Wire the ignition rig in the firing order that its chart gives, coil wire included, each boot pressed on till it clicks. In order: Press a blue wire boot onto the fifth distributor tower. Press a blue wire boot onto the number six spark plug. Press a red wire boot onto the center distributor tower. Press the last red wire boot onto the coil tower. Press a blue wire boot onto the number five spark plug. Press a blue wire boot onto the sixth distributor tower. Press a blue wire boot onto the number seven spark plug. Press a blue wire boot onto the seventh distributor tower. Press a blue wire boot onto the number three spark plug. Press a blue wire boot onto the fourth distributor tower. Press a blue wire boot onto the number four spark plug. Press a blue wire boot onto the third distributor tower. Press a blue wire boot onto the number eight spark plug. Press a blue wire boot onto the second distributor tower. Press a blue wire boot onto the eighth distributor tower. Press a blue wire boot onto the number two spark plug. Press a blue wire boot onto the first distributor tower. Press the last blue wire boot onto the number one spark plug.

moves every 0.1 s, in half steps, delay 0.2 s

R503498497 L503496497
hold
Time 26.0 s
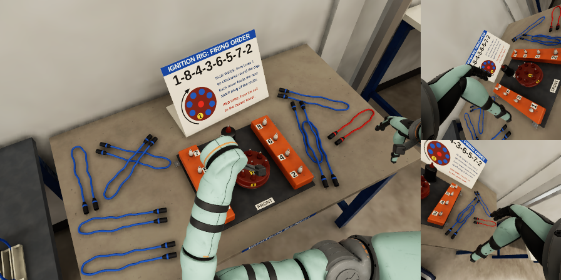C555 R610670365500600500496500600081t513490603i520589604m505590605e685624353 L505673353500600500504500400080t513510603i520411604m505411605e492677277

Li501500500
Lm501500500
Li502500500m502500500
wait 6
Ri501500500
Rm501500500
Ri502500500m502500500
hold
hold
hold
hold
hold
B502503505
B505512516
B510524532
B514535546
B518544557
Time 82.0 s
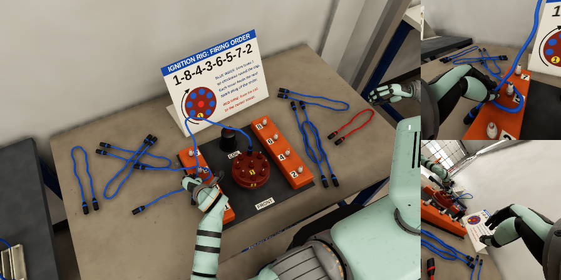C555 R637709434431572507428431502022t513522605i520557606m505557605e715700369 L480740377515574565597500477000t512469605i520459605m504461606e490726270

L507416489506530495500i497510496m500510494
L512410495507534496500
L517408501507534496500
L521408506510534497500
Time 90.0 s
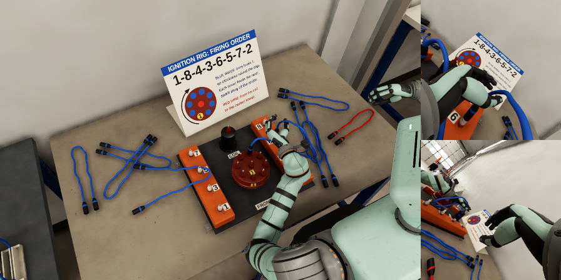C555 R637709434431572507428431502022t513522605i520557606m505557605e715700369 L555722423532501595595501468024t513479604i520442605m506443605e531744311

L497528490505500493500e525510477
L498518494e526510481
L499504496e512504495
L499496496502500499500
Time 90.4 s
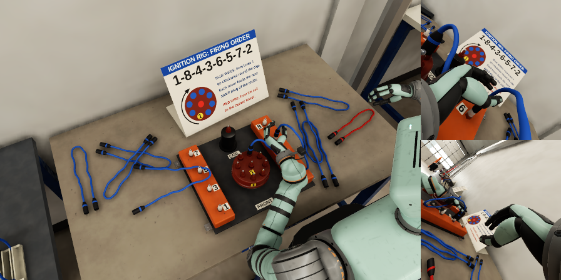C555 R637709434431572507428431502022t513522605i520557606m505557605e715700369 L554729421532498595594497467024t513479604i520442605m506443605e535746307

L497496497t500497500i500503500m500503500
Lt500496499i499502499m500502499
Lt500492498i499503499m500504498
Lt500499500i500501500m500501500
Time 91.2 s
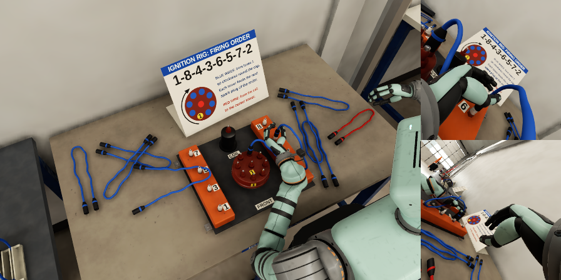C555 R637709434431572507428431502022t513522605i520557606m505557605e715700369 L554729421532497595595496468015t513474604i520446605m506446605e535746307

Lt500498501i500504501m500504501
Lt500496500i500506500m500506500
Lt500494500i500507500m500506500
Lt500494500i500507500m500506500
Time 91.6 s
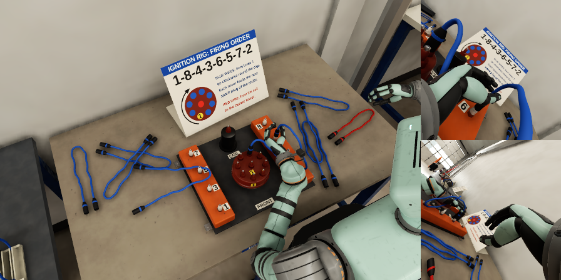C555 R637709434431572507428431502022t513522605i520557606m505557605e715700369 L554729421532497595595496468010t513472605i520449606m506451606e535746307

Li500507499m500506499
Lt500493499i500508498m500507499
Li499504499m499504498
Lt500489497i498506498m499506497
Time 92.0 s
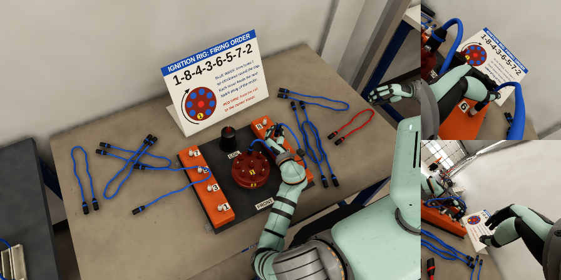C555 R637709434431572507428431502022t513522605i520557606m505557605e715700369 L554729421532497595595496468002t513470606i520456606m506454607e535746307

Lt501484494i497508497m498509495
Lt501483495
Lt501484495
hold
hold
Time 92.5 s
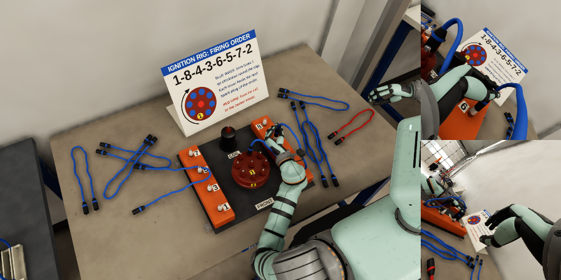C555 R637709434431572507428431502022t513522605i520557606m505557605e715700369 L554729421532497595595496468000t513468605i521457606m505455607e535746307

L502500499t502477490i496512495m500513493
L504502499t504466482i494517492m499519489
L504504499t505463478i493519490m500521487e513502497
L500508497e516502494
L499512496e513502494
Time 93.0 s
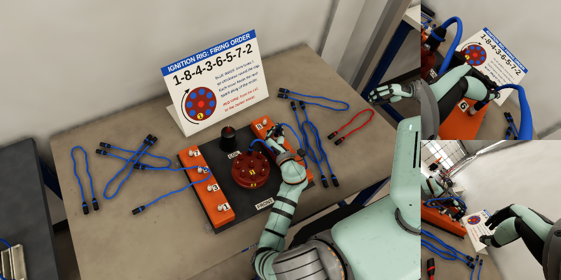C555 R637709434431572507428431502022t513522605i520557606m505557605e715700369 L555729421532497595594497467000t513468605i521458606m504456606e537746307

L500514497m498519488e512502493
L499518498e513504494
L497520497e514504491
L497524497e514504488
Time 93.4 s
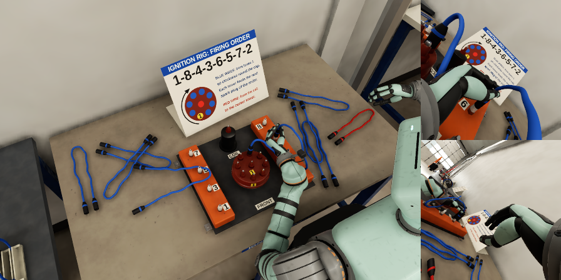C555 R637709434431572507428431502022t513522605i520557606m505557605e715700369 L555730421533496594594497467000t514467605i521458606m506456606e539746306

L497526497e515504490
L495528497e514504488
L495530497e512504490
hold
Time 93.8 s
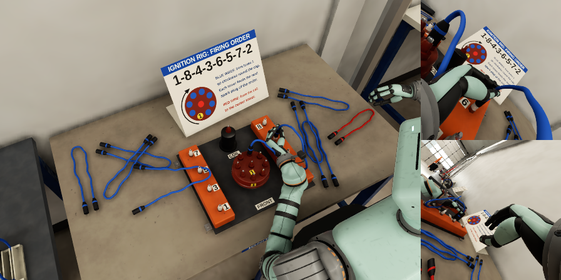C555 R637709434431572507428431502022t513522605i520557606m505557605e715700369 L556731421533496594594497467000t515466605i522457606m506455607e542747305

L497500503500500500500
L494500500497500500500
hold
hold
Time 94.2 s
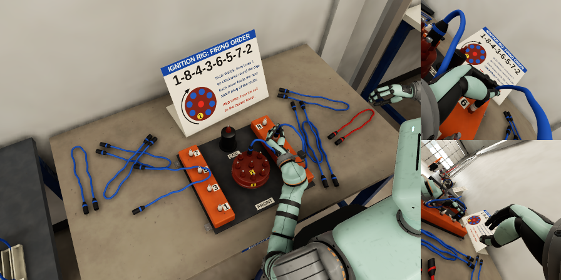C555 R637709434431572507428431502022t513522605i520557606m505557605e715700369 L556731422533496594594497467000t515465605i522457606m506457606e543747305

hold
hold
hold
L496504495499500498500e493500498
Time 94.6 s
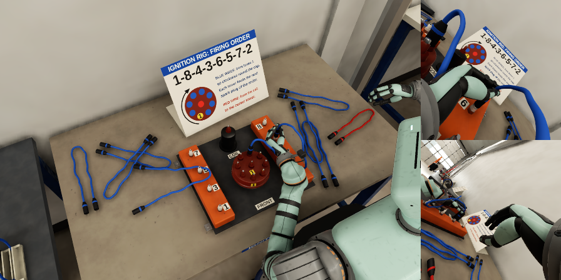C555 R637709434431572507428431502022t513522605i520557606m505557605e715700369 L555731422533496594594497467000t515465605i522457606m506457606e543747305

L498500494t502471484i494515493m498514491e488498502
Lt499490494i498500499m499500497e493498501
Lt498509499i499490499m500487500
Lt498514500i500486500m500487500
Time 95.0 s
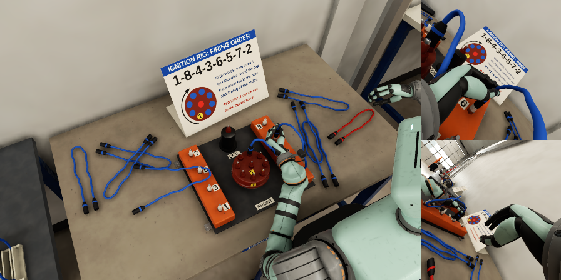C555 R637709435431572507428431502022t513522605i520557606m505557605e715700369 L555730422533496594594496467000t515465604i521456606m505456606e542747305

L496502495t497518501i499486499m500487499
L497498497500500500500t498511501i499492500m500494499
Lt499504501i499498500m500498500
L500492497m500501500
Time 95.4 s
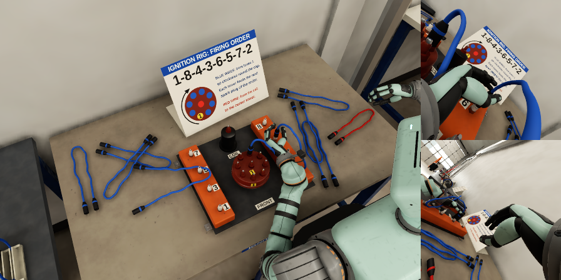C555 R637709434431572507428431502022t513522605i520557606m505557605e715700369 L555731422532497595595496468026t512480604i520441605m505441605e542747305

L499486496500500503500t500499500
L498486494t501497500i500502500m500502500
Lt501493498m500502499
Lt500497500i500502500m500502500
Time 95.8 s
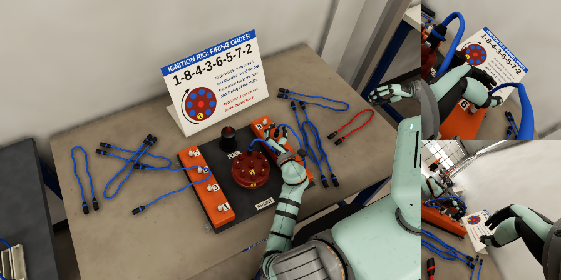C555 R637709434431572507428431502022t513522605i520557606m505557605e715700369 L555729421532498595595497468024t512479605i520442605m505443605e542747305

Lt500498500
Lt500496499i500503499m500503499
Lt500499500i500501500m500501500
Lt500496499i500503499m500502499
Lt500498501i500504501m500504501
hold
Lt500498501i500504501m500504501
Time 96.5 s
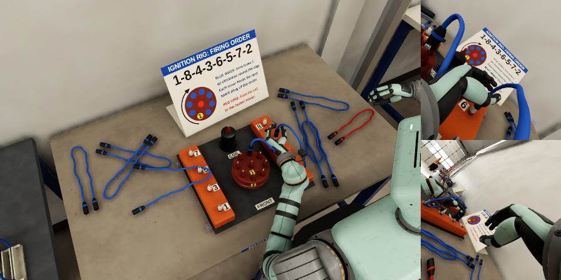C555 R637709434431572507428431502022t513522605i520557606m505557605e715700369 L555729421532498595595497468014t513473604i520446605m505446605e542747305

Lt500496500i500507500m500505500
Lt500495500i500507500m500506500
Lt500495500i500508499m500506500
Lt500494500i500508498m500507499
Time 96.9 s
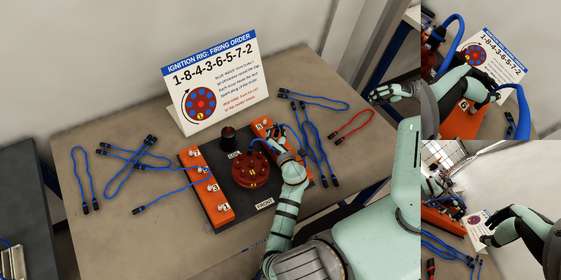C555 R637709434431572507428431502022t513522605i520557606m505557605e715700369 L555729421532498595595497468006t513470605i520452606m505451606e542747305

Lt500497499i500507498m500508499
Lt500493498i499505499m500505498
L500496497t500487496i497507497m499507496
Lt501482494i497508497m499508495
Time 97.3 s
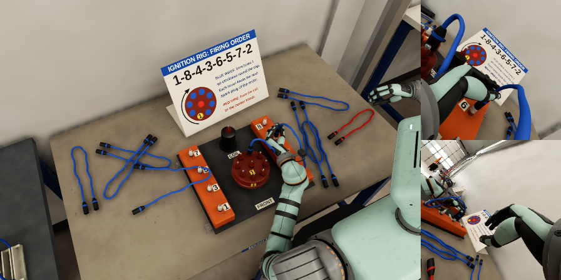C555 R637709434431572507428431502022t513522605i520557606m505557605e715700369 L555729421532498595595497468003t513471606i522457606m506454607e542747304

hold
hold
L499498498t502475490i495511495m498512493
L497500497t503465482i493516493m497518490
L497504497t504462478i492518491m496519488
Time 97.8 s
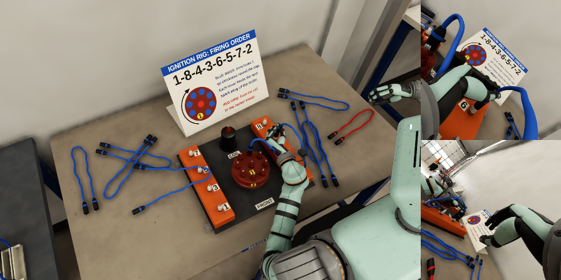C555 R637709434431572507428431502022t513522605i520557606m505557605e715700369 L555729421532498595595497468001t514470605i522459605m507454606e542747305

L497508497t504462478
L499512498m497519488
R499498498 L499516498i493518490
L499518498
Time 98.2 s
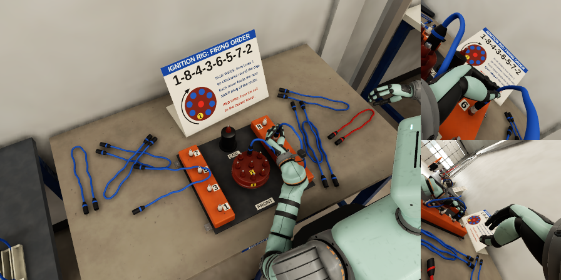C555 R637709434431572507428431502022t513522605i520557606m505557605e715700369 L555730421532497595595498468000t514469605i521458605m506455606e542747304

L499520498
L499524498
L499522498
L499522496i492519490
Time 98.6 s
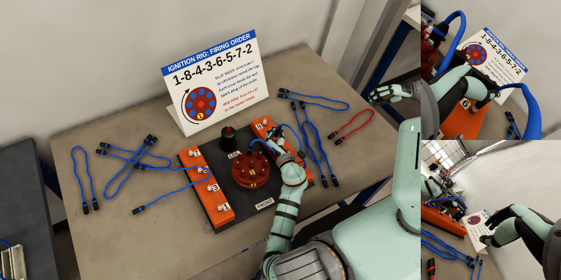C555 R637709434431572507428431502022t513522605i520557606m505557605e715700369 L555732421532497595595498468000t514467605i521458606m506454606e542747304

hold
hold
hold
R500496500504512505500 L497510500
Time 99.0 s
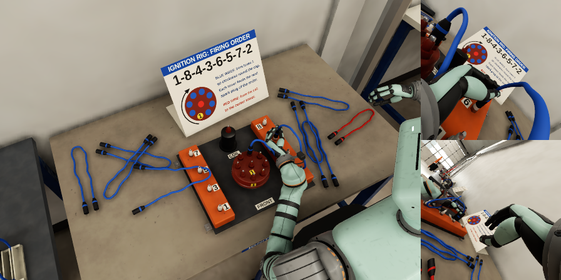C555 R637709434431572507428431502022t513522605i520557606m505557605e715700369 L555732421532496595595498468000t515467605i522457606m507453607e542747304

R503494497511524509500 L497504500t502468483i493517492m497519489
R502496496512530511500 L497504497t500485493i497505497m498508494
R499498496512532511500 L496504495t498506499i498491499m500492499
R496502495515534511500 L492498481t498512499i500487500m500489499
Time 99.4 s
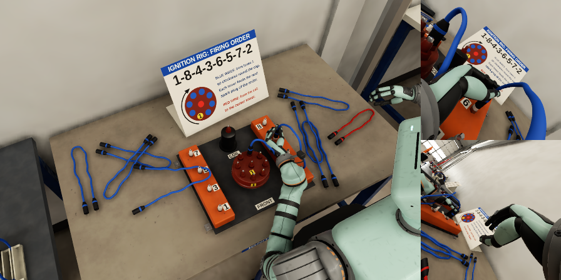C555 R637709434429566524434426510022t513522605i520557606m505557605e716704361 L555732421532497595595498468000t514467605i521456606m506453607e542747304

R492504494516534510500 L486490465500500503500t498513500i499486500m500490499e484506472
R491504492516534510500 L484466453502496512500t498510500i499491500e480506470
R491506492516534507500 L484448453504494520500t499503500i499498499m500499499
R491508495515532506500 L489430462505494527500m500501500
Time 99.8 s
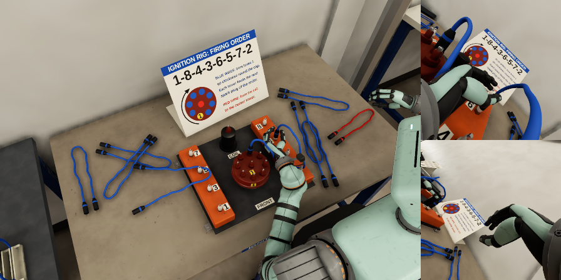C555 R637710435433558546442420516022t513522605i520557606m505557605e715713350 L553729416531499595595501469023t513478604i520442606m506442605e540748299

R489510496515532506500 L491416474504492533500t500499500i500502500
R487512497517534504500 L487408482505492535500e473494520
R486514499515536503500 L483406486507494533500e461490528
R483514499516536500500 L476410487507496533500e453486529
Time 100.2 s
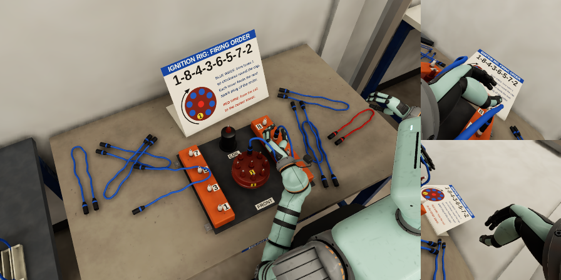C555 R635712435446549568450416520022t513522605i520557606m505557605e712718343 L550712409525503597594524475022t512479604i520443605m506443605e536748300

R483514499515534496500 L469412484508498535500e445484528
R484518500512534493500 L460416484508498535500e433480523
R484524503507534489500 L453422485508500535500e420472517
R483526504499532483500 L446430483508502535500e406464506
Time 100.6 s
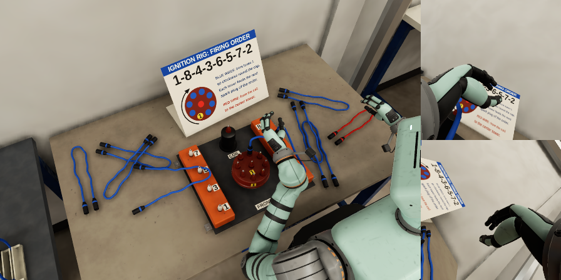C555 R632716436467542585454415524022t513522605i520557606m505557605e712718345 L544693407521504598585549479022t512478604i520444605m506443605e524744306

R481528505489526478500 L438438479508504535500e397456492
R484528506479518478500 L427444475507506533500e392446473
R487524506470512480500 L420452473507508533500e391436454
R488520505465506483500 L413462468506508532500e398430434
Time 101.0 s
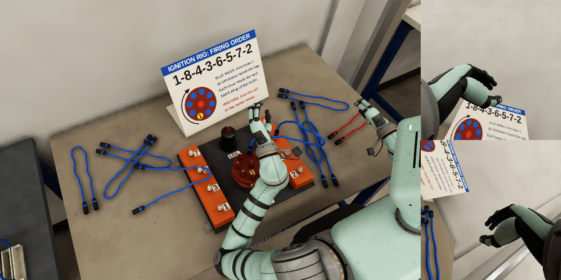C555 R629723438490551586449424539022t513522605i520557606m505557605e710718355 L530680403523505597568570480022t512478604i520444605m506443605e502734304

R490518506464502486500 L411472465504510530500e413428421
R490516506463500490500 L408480462502512530500e435434413
R492516506462498492500 L405488462500512528500e461450416
R492514506461498494500 L404492460499514527500e486476428
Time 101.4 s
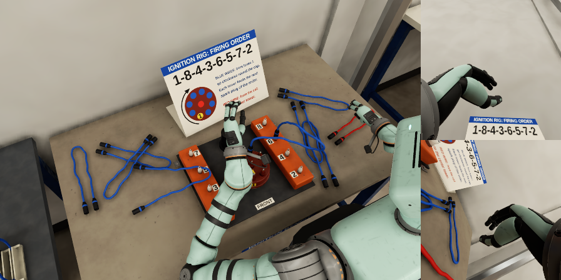C555 R627729439500572570442443558022t513522605i520557606m505557605e710711367 L511674396529509595547585477022t512478604i520444605m506443605e482718287

R492514506461498497500 L406498459496514527500
R494514505462498498500 L407506458494514524500
R494514505462498498500 L407510455492514522500
R495514507460496499500 L408512452490514522500
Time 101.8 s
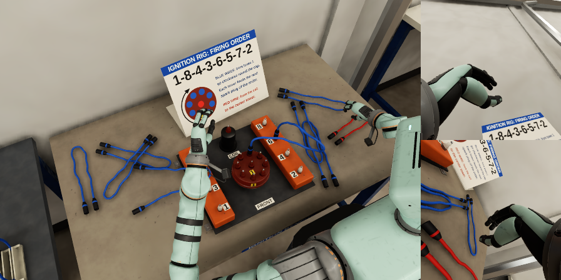C555 R625734440502588547440464571022t513522605i520557606m505557605e709703377 L490674387536519591527592470022t512478604i520444605m506443605e481716274

R495514507460496502500 L410514452488514523500
R495514504461498504500 L414516450485514523500
R497514505463498502500 L418518449484514521500e478458487
R498514504467498501500 L422520448481512521500e478454490
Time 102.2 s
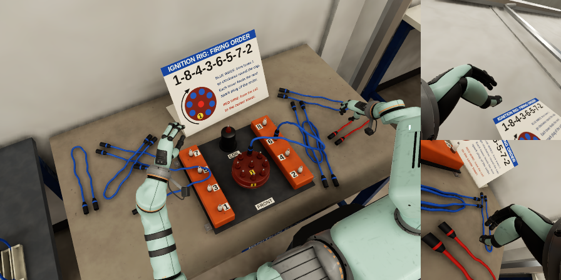C555 R624738441500598519438485577022t513522605i520557606m505557605e706695385 L469678376541534585507591460022t512478604i520444605m506443605e479711269

R500514503473498502500 L425522448480510522500
R501508502484500503500 L432524447478510524500
R502500499 L438526448475508523500
L449526452474506522500
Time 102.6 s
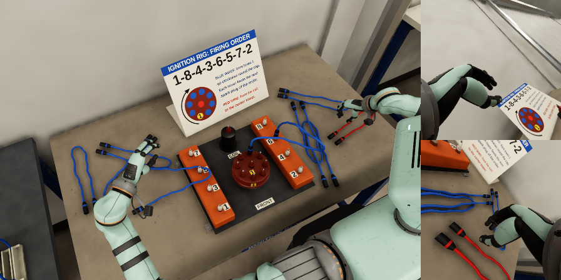C555 R623741441499600499437500578022t513522605i520557606m505557605e704693388 L452684364540553575488584447022t512478604i520444605m506443605e475700267

R503498497500500500500 L458528457474506522500
L470532465475504521500
L481534474477502519500
L491532484480500514500
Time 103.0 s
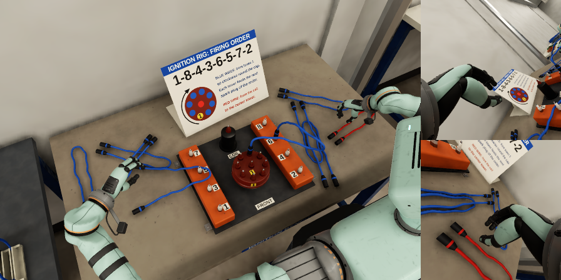C555 R623741441499600499437500578022t513522605i520557606m505557605e704693388 L442693353532573560472568432022t512478604i520444605m506443605e472689265

L499526493486500509500
L502514496492500506500
L502502499
hold
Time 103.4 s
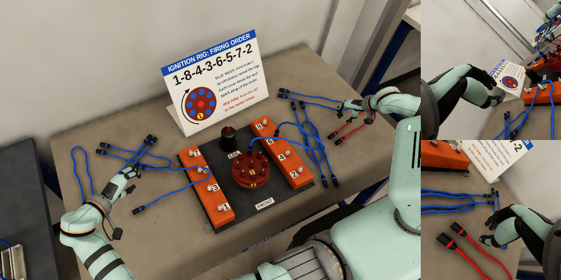C555 R623741441499600499437500578022t513522605i520557606m505557605e704693388 L440698352527580554468560427022t512478604i520444605m506443605e472686264

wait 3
L504496499
R503498500 L507496499
hold
hold
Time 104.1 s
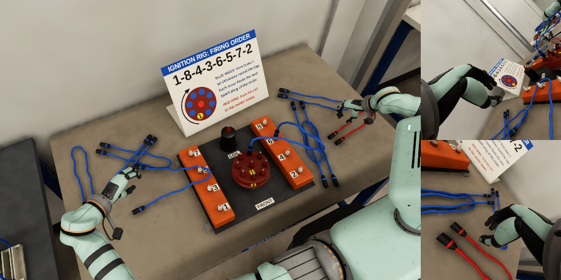C555 R623741441499600499437500578022t513522605i520557606m505557605e704693388 L441698352527580554468560427022t512478604i520444605m506443605e472686264

hold
R503516497
R503536497
R503548497500502500500
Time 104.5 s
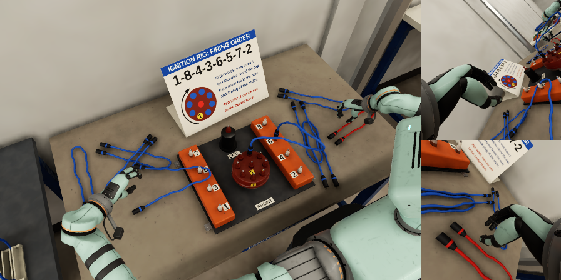C555 R624743441499600499437500578022t513522605i520557606m505557605e704694388 L441698352527580554468560427022t512478604i520444605m506443605e472686264

R505552496
R502548496
R502542496
R502532499
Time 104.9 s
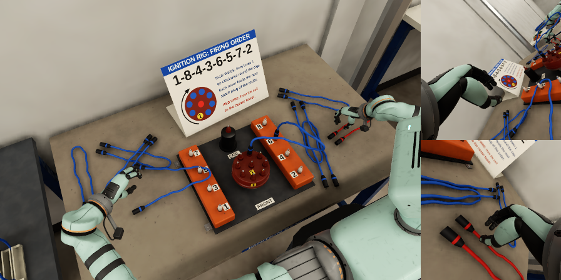C555 R624754441499600499438500578022t513522605i520557606m505557605e703701386 L441698352527580554468560427022t512478604i520444605m506443605e472686264

R502522499
R502510499
R502502499
Rt500503500i500498500m500499500
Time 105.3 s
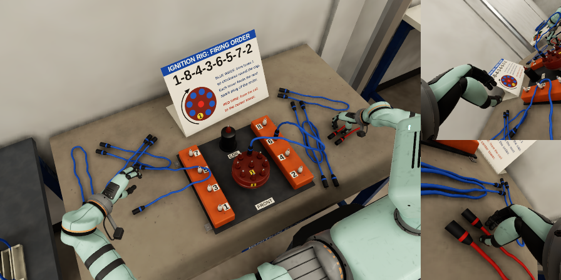C555 R624759441499600499438500578022t513522605i520557606m505557605e702704385 L441698352527580554468560427022t512478604i520444605m506443605e472686264

Rt501507498i500496499m500497499
Rt501511497i499494498m500495498
Rt501512497m500495499
Rm500497499
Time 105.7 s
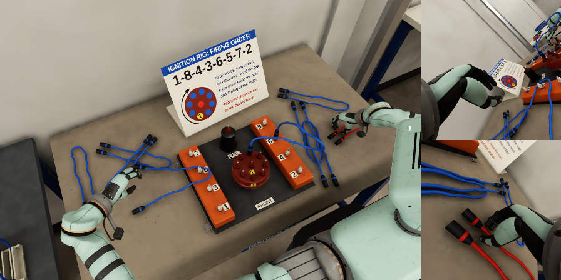C555 R624760441499600499438500578014t513527603i520553605m505554604e702704385 L441698352527580554468560427022t512478604i520444605m506443605e472686264

hold
Rt500503499i500498500m500498499
Rm500498500
hold
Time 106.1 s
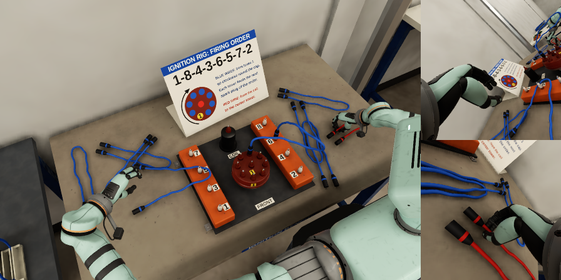C555 R624760441499600499438500578006t513533602i519551604m505552604e702705385 L441698352527580554468560427022t512478604i520444605m506443605e472686264

Rt500503499i500498500
Rm500498499
R502488499t501509497i500495499m500495498
R502470499t501512496i499494499m500494498
